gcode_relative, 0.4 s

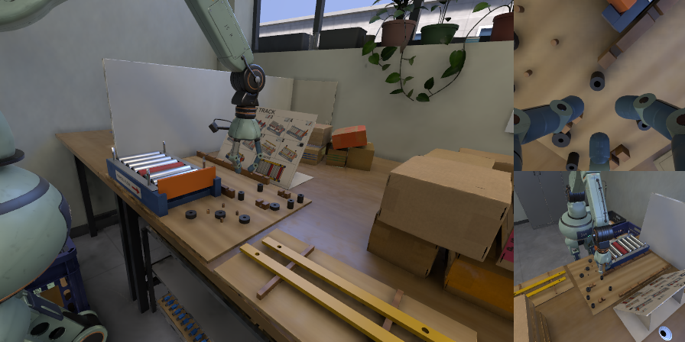R 504 -96 868, -2 0 -100, 97 25 -2, 31, tips 0 -23 147, 20 12 147, -20 12 147. Base. Camera 15 -581 1108, 71 62 -34, 67 -74 6

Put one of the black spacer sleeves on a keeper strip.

G91 G1 X0.0 Y-1.5 Z-10.8 A0.1 B-0.1 C0.1 S30.6
